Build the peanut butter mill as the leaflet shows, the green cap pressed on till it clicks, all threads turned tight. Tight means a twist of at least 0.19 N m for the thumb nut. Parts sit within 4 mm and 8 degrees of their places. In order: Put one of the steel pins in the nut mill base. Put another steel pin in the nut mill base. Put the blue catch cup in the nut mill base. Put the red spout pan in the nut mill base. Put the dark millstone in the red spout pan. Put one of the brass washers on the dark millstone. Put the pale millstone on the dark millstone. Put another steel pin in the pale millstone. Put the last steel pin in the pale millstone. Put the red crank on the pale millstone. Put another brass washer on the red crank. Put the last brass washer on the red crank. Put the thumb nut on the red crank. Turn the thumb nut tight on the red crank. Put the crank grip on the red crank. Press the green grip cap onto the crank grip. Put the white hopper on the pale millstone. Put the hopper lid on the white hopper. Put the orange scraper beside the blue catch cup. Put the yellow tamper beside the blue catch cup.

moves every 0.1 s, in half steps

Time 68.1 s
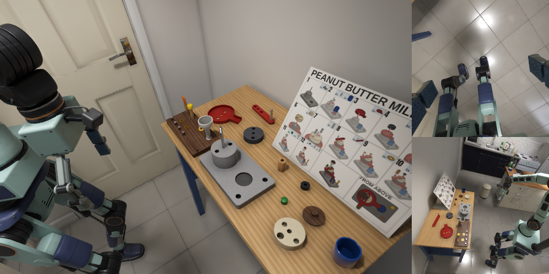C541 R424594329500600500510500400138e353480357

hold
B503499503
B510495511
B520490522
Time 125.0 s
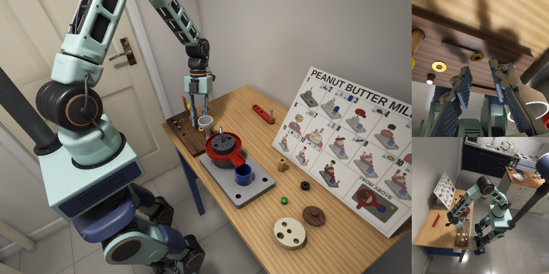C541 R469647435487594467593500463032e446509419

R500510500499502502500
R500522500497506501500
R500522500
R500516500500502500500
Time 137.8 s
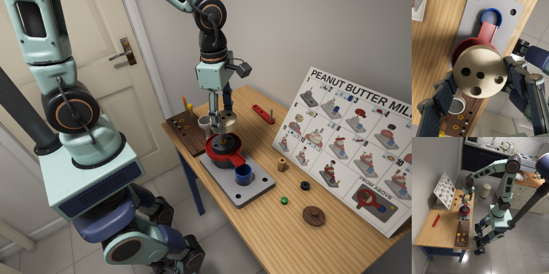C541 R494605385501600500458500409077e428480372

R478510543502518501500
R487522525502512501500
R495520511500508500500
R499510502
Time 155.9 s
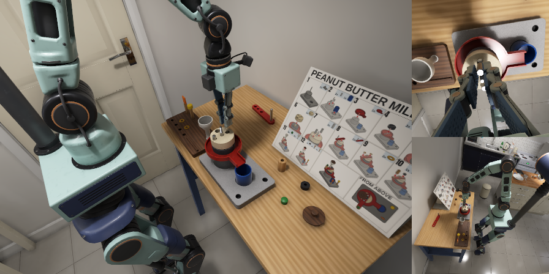C541 R496614391500600500560500420011e436482375

R501514498501502498500
hold
R500500500500500500500
hold
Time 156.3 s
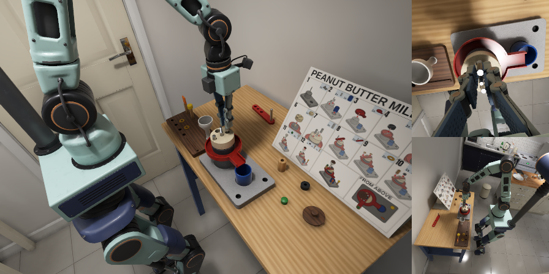C541 R496615391500600500559500420011e437483375

hold
R499504502
R499508502
R500510500
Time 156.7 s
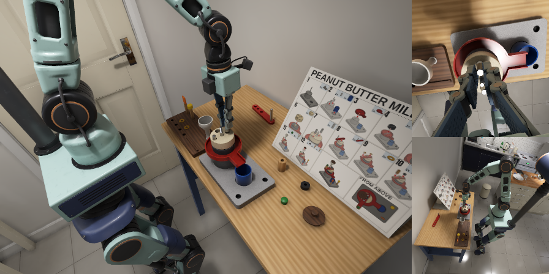C541 R496616392500600500559500420011e438483375

R500510500
R500510500
R500510500
R500510500
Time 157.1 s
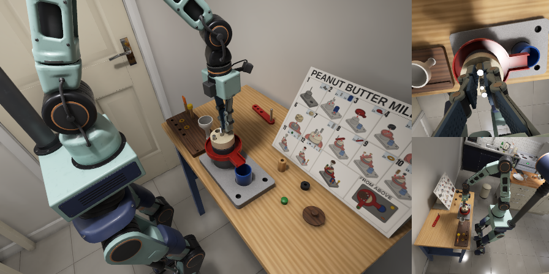C541 R496619391500600500559500420011e439484376

R500510500
R500508500
R500508500
R500510500
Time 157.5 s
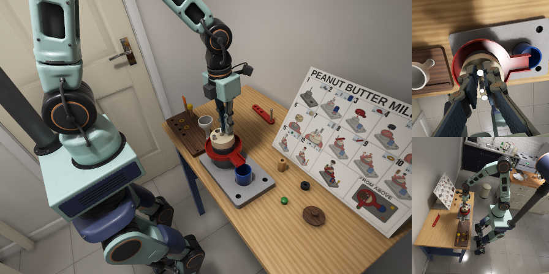C541 R496621391500600500559500420011e441484377

R500510500
hold
R500500500
hold
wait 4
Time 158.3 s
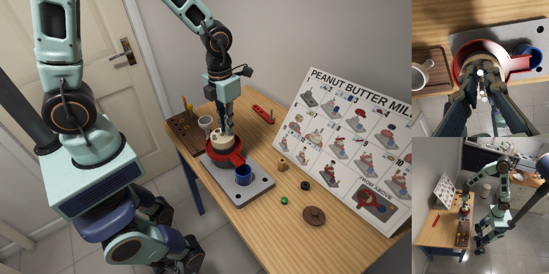C541 R496622391500600500559500420011e441485377

R500500500500500500510
R500500500500500500509
hold
hold
hold
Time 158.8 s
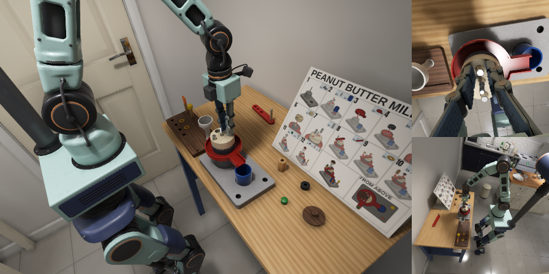C541 R496622391500600500559500420020e441485377

R500490500
R502476501
R506466510500494500500
R514466525500488500524
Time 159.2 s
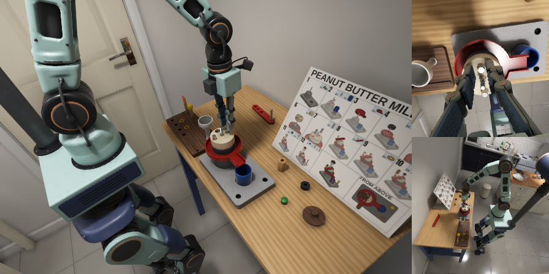C541 R497616393500600500562500421020e439483376

R527486549499476502500
R540512572499466502500
R548534583500458500500
R550544588501452498500
